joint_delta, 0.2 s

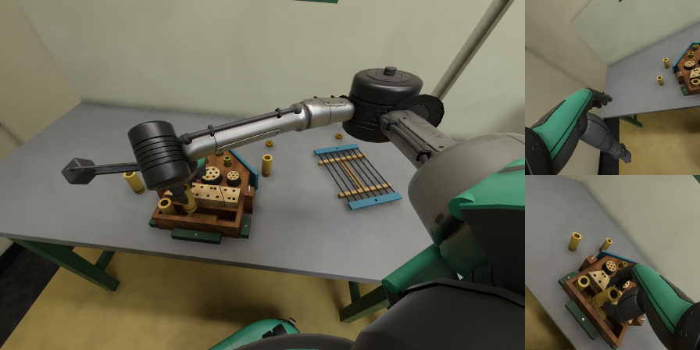R joints 88 32 -90 123 47 -98 103, 428 -33 139, 0 1 -100, 97 -25 -1, 23, tips 15 29 124, 24 68 125, 6 67 125, -10 43 56, -22 41 51. L joints 108 85 -62 117 94 -91 24, 410 331 396, 0 0 -100, -99 16 0, 96, tips 15 12 123, 21 -106 124, 4 -106 125, -13 -107 122, -28 -104 102. Torso joints 272. Base. Head -28 43. Camera 114 -39 505, 58 -34 -74, -46 -88 4

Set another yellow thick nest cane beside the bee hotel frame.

R519485529488531480486485t501508498i500496499m500497499r500500500l500500500 L500501500500500500500500 B500500500
